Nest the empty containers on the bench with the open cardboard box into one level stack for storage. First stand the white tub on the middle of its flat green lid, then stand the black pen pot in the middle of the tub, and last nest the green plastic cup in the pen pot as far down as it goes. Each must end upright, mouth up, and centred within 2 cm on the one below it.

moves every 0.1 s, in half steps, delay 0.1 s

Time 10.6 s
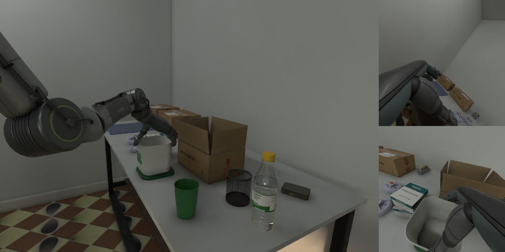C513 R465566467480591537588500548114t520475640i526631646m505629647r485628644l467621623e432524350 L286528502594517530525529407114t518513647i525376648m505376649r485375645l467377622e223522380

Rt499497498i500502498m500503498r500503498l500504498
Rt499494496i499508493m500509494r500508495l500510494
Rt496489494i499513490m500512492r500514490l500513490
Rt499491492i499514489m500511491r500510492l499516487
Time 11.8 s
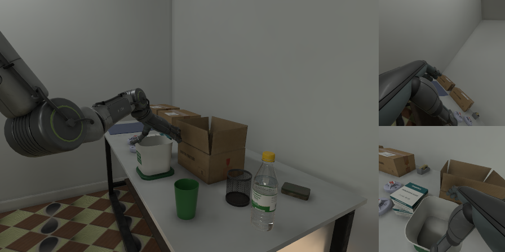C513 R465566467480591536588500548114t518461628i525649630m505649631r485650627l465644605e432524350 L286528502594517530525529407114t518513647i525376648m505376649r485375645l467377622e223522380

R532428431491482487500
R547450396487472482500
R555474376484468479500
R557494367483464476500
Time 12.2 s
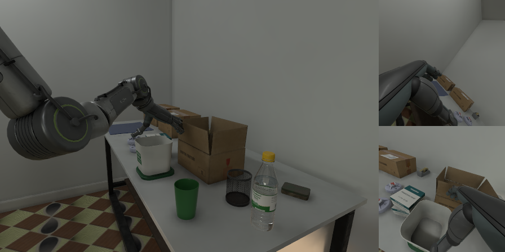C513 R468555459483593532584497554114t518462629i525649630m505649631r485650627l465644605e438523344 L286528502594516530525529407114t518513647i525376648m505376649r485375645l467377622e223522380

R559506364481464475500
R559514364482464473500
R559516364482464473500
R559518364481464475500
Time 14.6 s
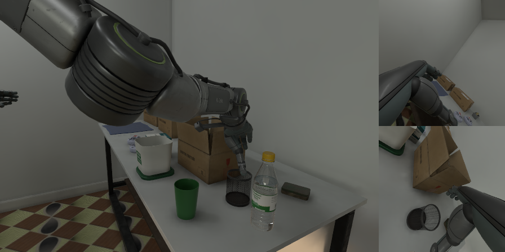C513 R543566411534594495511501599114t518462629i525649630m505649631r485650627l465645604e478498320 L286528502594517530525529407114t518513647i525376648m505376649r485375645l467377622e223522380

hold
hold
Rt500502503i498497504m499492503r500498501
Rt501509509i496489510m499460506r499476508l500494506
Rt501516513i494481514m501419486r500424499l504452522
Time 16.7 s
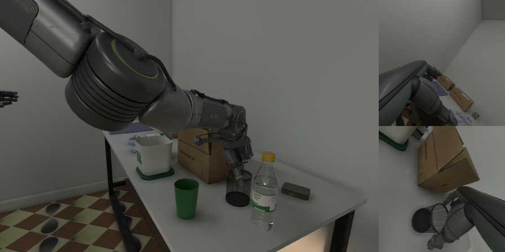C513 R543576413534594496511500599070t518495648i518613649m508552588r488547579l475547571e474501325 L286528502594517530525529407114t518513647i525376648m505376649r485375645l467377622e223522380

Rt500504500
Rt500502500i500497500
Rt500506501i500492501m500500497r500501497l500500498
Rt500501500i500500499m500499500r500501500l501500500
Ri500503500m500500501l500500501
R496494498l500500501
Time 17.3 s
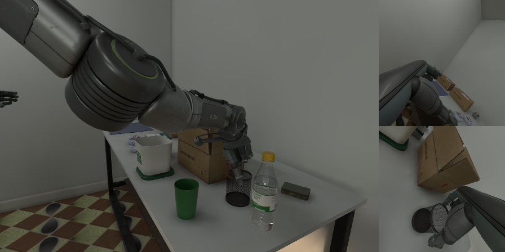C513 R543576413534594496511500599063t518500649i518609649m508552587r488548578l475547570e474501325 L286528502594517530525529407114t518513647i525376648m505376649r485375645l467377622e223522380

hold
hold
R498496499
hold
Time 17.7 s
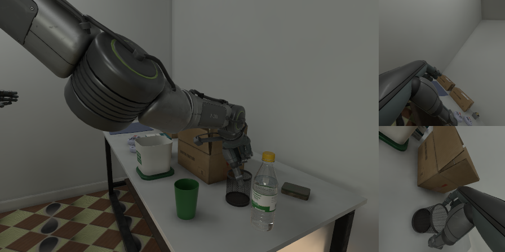C513 R542576413534594496511500599066t518499648i518613650m508552589r488548579l474547571e474501325 L286528502594517530525529407114t518513647i525376648m505376649r485375645l467377622e223522380

hold
Rt500502500i500498500
Rt500505500i500495500
Rt500509500i500492500
Rt499510500i500490500
Rt499510500i500490500
Rt500509500i500490500
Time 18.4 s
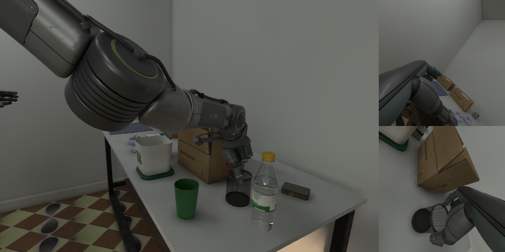C513 R542576413534594496511500599052t518509648i518603650m508552589r488548579l474547571e474501325 L286528502594517530525529407114t518513647i525376648m505376649r485375645l467377622e223522380

Rt500498500i500501500
Rt501503500i501497500m500500498r500500499l501500499
Rt501508500i501492500m500500496r500500496l501500497
Rt501511500i501489500
R496484498m500500496r500500496l501500497
R496464498t500512499i500488499m500500496r500500497l501501497
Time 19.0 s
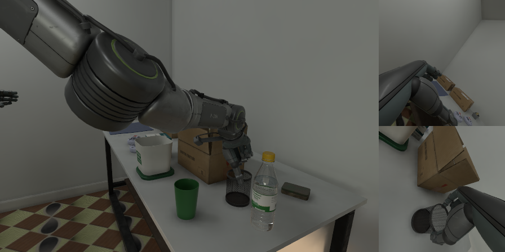C513 R542576413534594496511500599049t518510648i518601650m508552585r488548575l475547568e474501325 L286528502594517530525529407114t518513647i525376648m505376649r485375645l467377622e223522380

R496430498m500500496r500500497
R493396496502498501500m500500496r500501497l500501497
R469382491502492501500m500500496r500501497l500500497
R436384484500482500500
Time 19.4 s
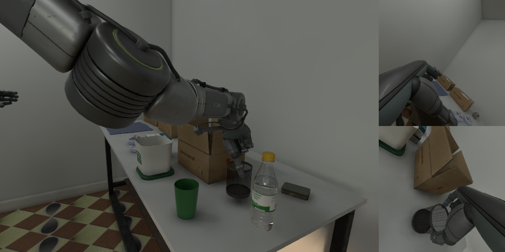C513 R542564413534594497510500600048t518510648i518601649m508552579r488549571l475548564e478497319 L286528502594517530525529407114t518513647i525376648m505376649r485375645l467377622e223522380

R400404477500472500500m500500497r500501497l500501497
R372428474500462500500m500501497r500501497
R360448482499456502500
R359460497499452502500m500501498r499501498l500501499
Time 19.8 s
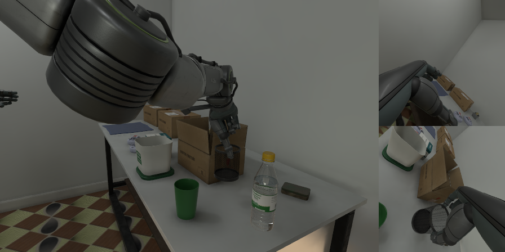C513 R528552410535594502496500600049t518510648i518601649m508553576r488550568l474549562e480494308 L286528502594517530525529407114t518513647i525376648m505376649r485375645l467377622e223522380

R366466518499450502500
R377470541501448503500
R386470559501446503500
R396470574501446503500
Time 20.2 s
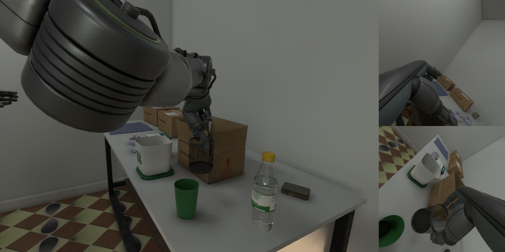C513 R508547413534594510470500596049t518510648i518601649m508553575r488550567l474550561e478495302 L286528502594517530525529407114t518513647i525376648m505376649r485375645l467377622e223522380

R403468583499446502500
R410468591499446502500
R413468598501446503500
R418466602501448503500
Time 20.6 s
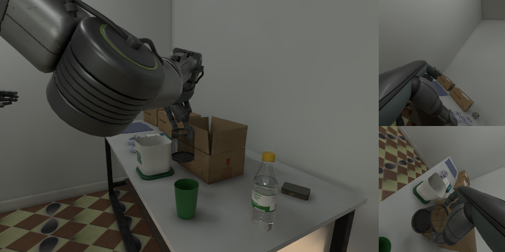C513 R494543426529594519445500583049t518510648i518601649m508553575r488550567l474550561e476500314 L286528502594517530525529407114t518513647i525376648m505376649r485375645l467377622e223522380

R420466603501448503500
R419466605500448500500
R420468603500448500500
R420468603500448500500
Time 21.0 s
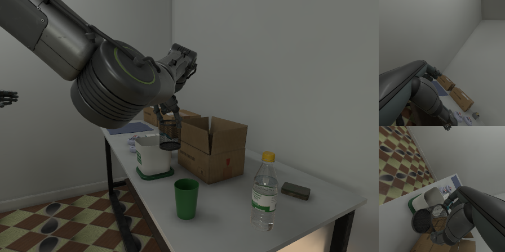C513 R480538445521594527422500562049t518510648i518601649m508553575r488550567l474550561e470502338 L286528502594517530525529407114t518513647i525376648m505376649r485375645l467377622e223522380

R424470599500450500500
R430472592502454501500
R438478581502458501500 L499498497
R446482569502464501500
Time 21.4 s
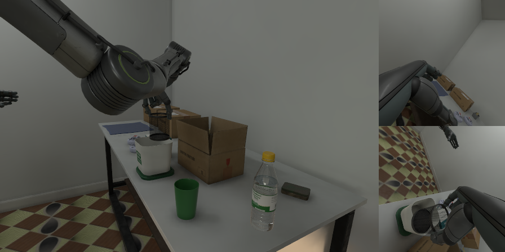C513 R470535458515594531410500543049t518510648i518601649m508553575r488550567l474550561e466501354 L286528502594517530525529407114t518513647i525376648m505376649r485375645l467377622e223522380

R458492553500472500500
R471504535500482500500
R481512520500490500500
hold
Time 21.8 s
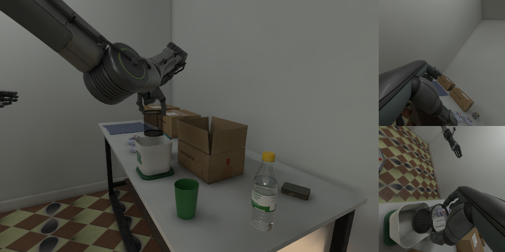C513 R463534467510594533404500529049t518510648i518601649m508553575r488550567l474550561e461498367 L286528502594517530525529407114t518513647i525376648m505376649r485375645l467377622e223522380

R496504500500498500500
hold
R501498498t499512500i502488500r500501499
hold
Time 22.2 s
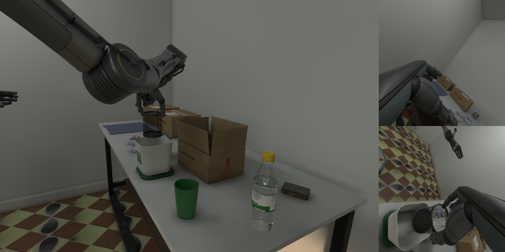C513 R462535468509594533404500528049t518510648i518601649m508553575r488550567l474550561e459498369 L286528502594517530525529407114t518513647i525376648m505376649r485375645l467377622e223522380

hold
hold
hold
hold
R500498496
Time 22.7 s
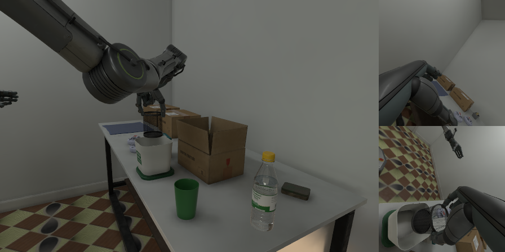C513 R463535468509594533404500528049t517510648i519601649m508553575r488551567l474550561e459498369 L286528502594517530525529407114t518513647i525376648m505376649r485375645l467377622e223522380

R502498496t502512499i500488499
hold
hold
hold
R499496497
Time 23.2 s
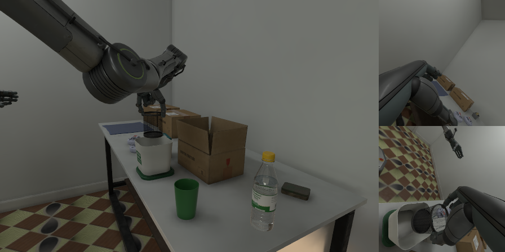C513 R463535468509594533404500528049t518510648i518600649m508553575r488551567l474550561e460498369 L286528502594517530525529407114t518513647i525376648m505376649r485375645l467377622e223522380

hold
R499500497
R501520498
R504546500
R505572503
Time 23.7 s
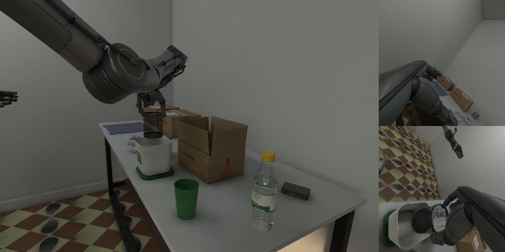C513 R463537468509594533404500528049t518510648i518600649m508553575r488551567l474550561e459498369 L286528502594517530525529407114t518513647i525376648m505376649r485375645l467377622e223522380

R505588503
R504596502
R500600500
R499596497
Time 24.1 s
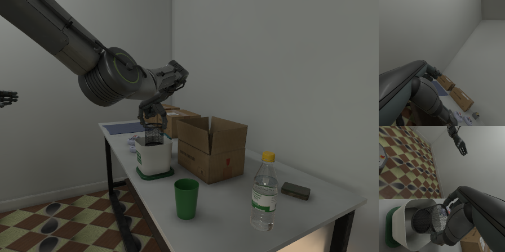C513 R464552469509594533404499528049t518510648i518600649m508553575r488551567l474550561e456500371 L286528502594517530525529407114t518513647i525376648m505376649r485375645l467377622e223522380

R499588497
R499578497
R499566497
R499552497
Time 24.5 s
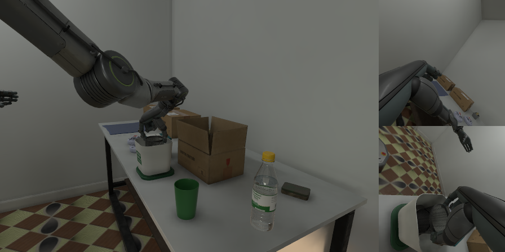C513 R464566469509594533404499528049t518510648i518600649m508553575r488551567l474550561e452501373 L286528502594517530525529407114t518513647i525376648m505376649r485375645l467377622e223522380

R497540496
R497530496
R500522496
hold
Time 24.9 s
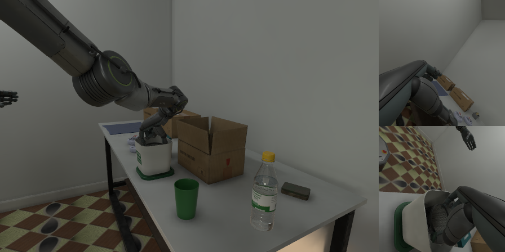C513 R464571469509594533404499528049t518510648i518600649m508553575r488551567l474550561e451500375 L286528502594517530525529407114t518513647i525376648m505376649r485375645l467377622e223522380

hold
hold
R499498497
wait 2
R499498497t500509500i500492500
Rt500503500i500497500
Rt500499500i500501500
hold
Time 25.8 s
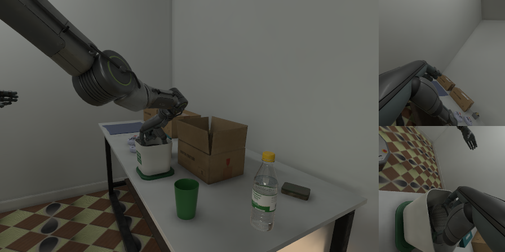C513 R464573469509594533404500528051t518509648i518602649m508553575r488551567l474550561e451500375 L286528502594517530525529407114t518513647i525376648m505376649r485375645l467377622e223522380

Rt500499500i500501500
Rt500499500
Rt500497500i500503500
Rt500494500i500507500m500499504r500499502l501498502
Rt500494500i500507500m500499507r500499504l501497504
Ri500504500r501496506l501498507
Rm500500507r500498507
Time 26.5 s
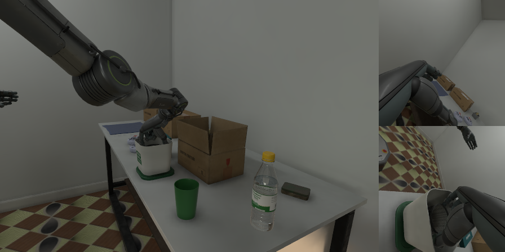C513 R464573469509594533404500528060t518503648i518609649m508552580r488550570l474547563e451500375 L286528502594517530525529407114t518513647i525376648m505376649r485375645l467377622e223522380

Rm500500507r500500505l500500504
R499492497r500501504l501499503
R499470497r500500503l500500502
R500440496m500500501l500500502
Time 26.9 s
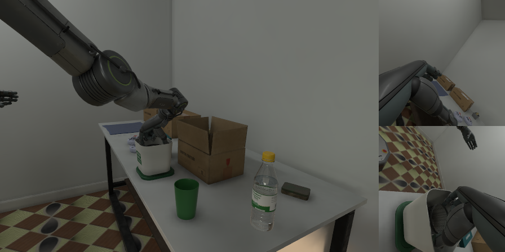C513 R464572469509594533404500528061t518502648i518609649m508552587r488548577l475546570e451500375 L286528502594517530525529407114t518513647i525376648m505376649r485375645l467377622e223522380

R503408490r500500502l500500501
R508390479
R520400450500502500500m500500501r500500501
R536422418503504499500
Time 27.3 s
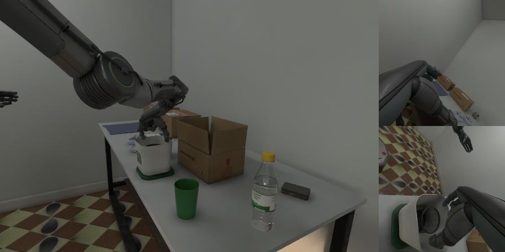C513 R465559468510594533404500528061t518502648i518609649m508552588r488548578l474547571e454501371 L286528502594517530525529407114t518513647i525376648m505376649r485375645l467377622e223522380

R549458388503506499500
R556486374503508499500
R559508368503508499500
R560520367503508499500
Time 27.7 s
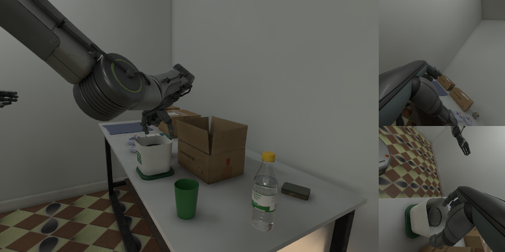C513 R473553450512593534405501532061t518502648i518609649m508552589r488548579l474547571e463505349 L286528502594517530525529407114t518513647i525376648m505376649r485375645l467377622e223522380

R560526367503508499500
R559528368503508499500
R559528368503508499500
R558530370503508499500
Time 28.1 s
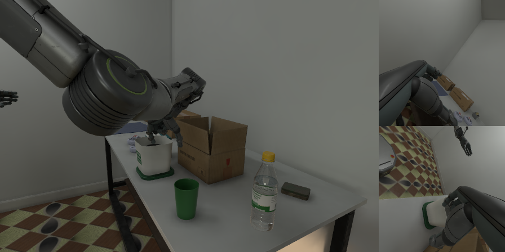C513 R482557430514593535407501536061t518502648i518609649m508552589r488548579l474547571e470505328 L286528502594517530525529407114t518513647i525376648m505376649r485375645l467377622e223522380

R558530370503508499500
R556530374503508499500
R552526381503508499500
R548524390503508499500
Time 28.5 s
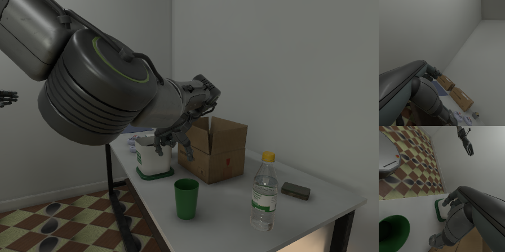C513 R490561413516592536408500539061t518502648i518609649m508552589r488548579l474547571e473503314 L286528502594517530525529407114t518513647i525376648m505376649r485375645l467377622e223522380

R542520402503508499500
R536518415
R530514430501504498500
R523512444501504498500
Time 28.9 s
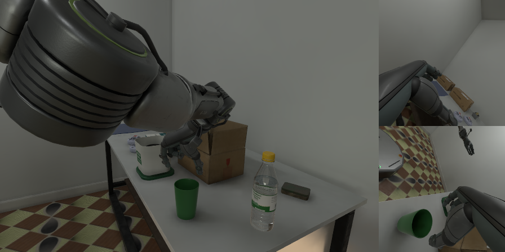C513 R497565397517592536410500543061t518502648i518609649m508552589r488548579l474547571e476497298 L286528502594517530525529407114t518513647i525376648m505376649r485375645l467377622e223522380

R513506464
R506502479
R502498492
hold
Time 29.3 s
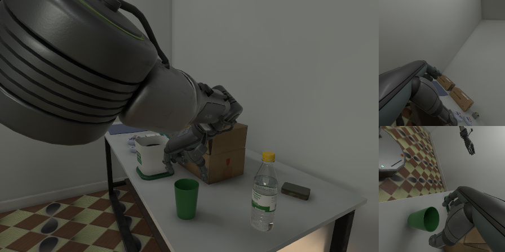C513 R499566392518591536410500544061t518502648i518609649m508552589r488548579l474547571e476496294 L286528502594517530525529407114t518513647i525376648m505376649r485375645l467377622e223522380

hold
hold
hold
R496498498
R496498500
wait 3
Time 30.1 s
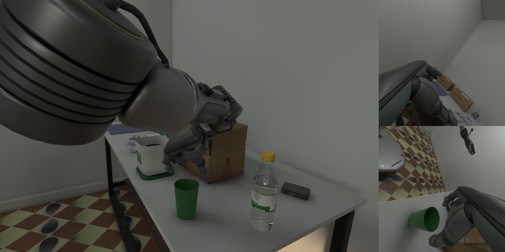C513 R499566392518591536410500544061t518502648i518609649m508552589r488548579l474547571e476496294 L286528502594517530525529407114t518513647i525376648m505376649r485375645l467377622e223522380

hold
R498514499t500501500i500499500
R499530497
R498540499
R498540499502500501500
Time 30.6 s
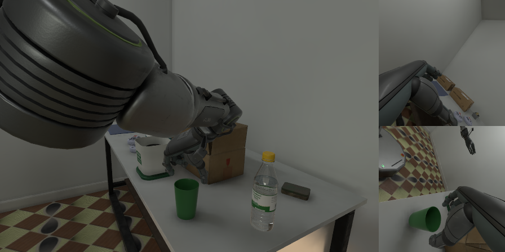C513 R499570392518591536410500544060t518502648i518609649m508552589r488548579l474547571e475498295 L286528502594517530525529407114t518513647i525376648m505376649r485375645l467377622e223522380

R498532499
R499524497
R498514499
hold
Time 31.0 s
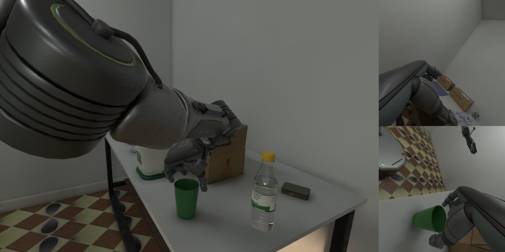C513 R499574393518591537410500544060t518502648i518609649m508552589r488548579l474547571e473500297 L286528502594517530525529407114t518513647i525376648m505376649r485375645l467377622e223522380

R498502499
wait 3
Rt500502500i500498500
Rt500505500i500494500
Rt500509500i500491500
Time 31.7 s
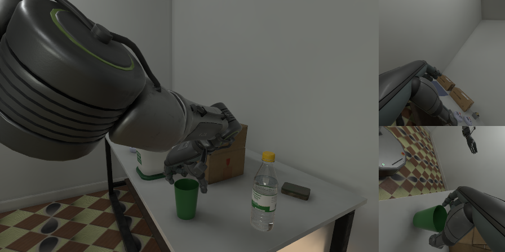C513 R499575393518591537410500544059t518503648i518608649m508552589r488548579l474547571e473501298 L286528502594517530525529407114t518513647i525376648m505376649r485375645l467377622e223522380

Rt500511500i500489500
Rt500512500i500489500
Rt500511500i500489500
Rt500501500i500497500m500500499
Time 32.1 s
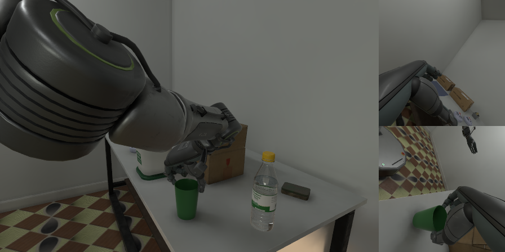C513 R499575393518591537410500544045t518512648i518598649m508552589r488548579l474547571e473501298 L286528502594517530525529407114t518513647i525376648m505376649r485375645l467377622e223522380

Rt500505500i500493500m500500497r500500498l501500498
Rt501510499i501490499m500500496r500500496l501501497
Rm500500496
R498494499t500512499i501489499m500500496r500500496l501501497
R498474499m500500496r500500497l501501497
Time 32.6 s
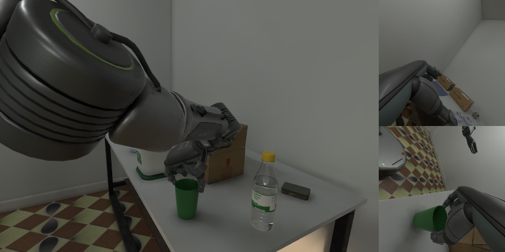C513 R499575393518591537410500544045t518512648i518597649m508552585r488548575l475547568e473501298 L286528502594517530525529407114t518513647i525376648m505376649r485375645l467377622e223522380

R498448499i501488499m500500496r500500497
R496414504m500500496r500500497l500500497
R490390515m500500496r500501497l500500497
R479382543500498500500
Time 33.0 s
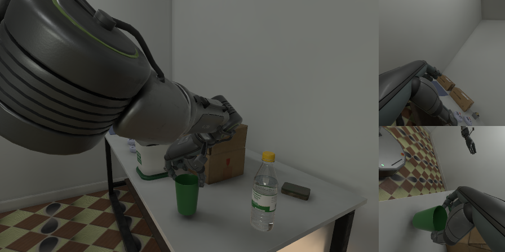C513 R499567393518591537410500544045t518512648i518597649m508552579r489548571l475548564e477496294 L286528502594517530525529407114t518513647i525376648m505376649r485375645l467377622e223522380

R464390572t501512499m500500497r499501497l500501498
R451408599500496500500
R444422617500496500500m500501498r499501498l500501498
R438438625500496500500
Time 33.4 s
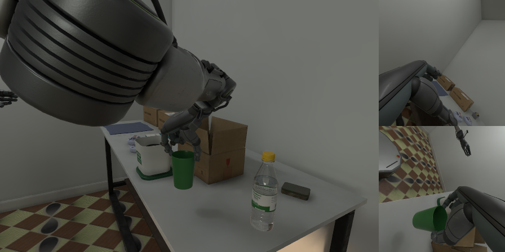C513 R495553401518591537410500544045t518512648i518597649m508552576r488549568l475549562e480492298 L286528502594517530525529407114t518513647i525376648m505376649r485375645l467377622e223522380

R438446630500496500500
R434450633500496500500r500502499l500501500
R434452633500496500500
R433454634500496500500
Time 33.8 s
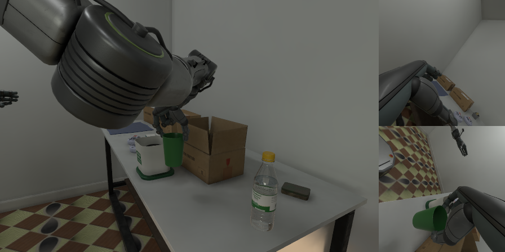C513 R485543424517591537409500541045t518512648i518597649m508553575r488550567l474550561e476499320 L286528502594517530525529407114t518513647i525376648m505376649r485375645l467377622e223522380

R433456634502496501500
R436456633502496501500
R438458630500496500500
R439460622500496500500
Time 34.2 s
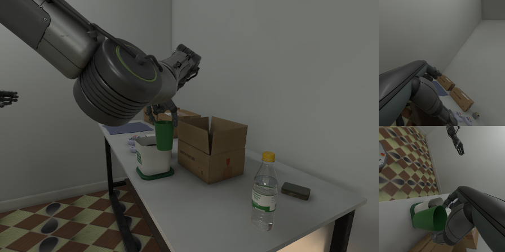C513 R477538442516591537408500540045t518512648i518597649m508553575r488551567l474550561e472502337 L286528502594517530525529407114t518513647i525376648m505376649r485375645l467377622e223522380

R445466611501496498500
R450472596501496498500
R458480580
R469494558
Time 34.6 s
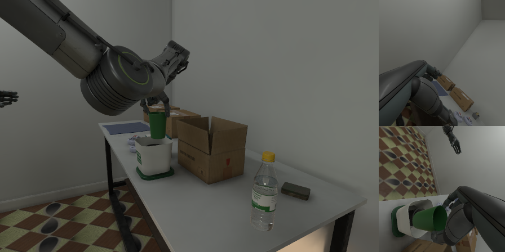C513 R467532462515591537407500537045t518512648i518597649m508553575r488551567l474550561e463501359 L286528502594517530525529407114t518513647i525376648m505376649r485375645l467377622e223522380

R480506537
R489510517
R496506507
hold
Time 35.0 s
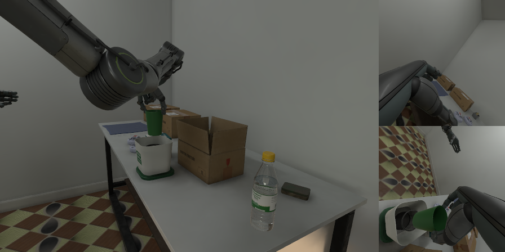C513 R464533468515591537407500537045t518512648i518597649m508553575r488551567l474550561e460500364 L286528502594517530525529407114t518513647i525376648m505376649r485375645l467377622e223522380

hold
hold
hold
R499498497
hold
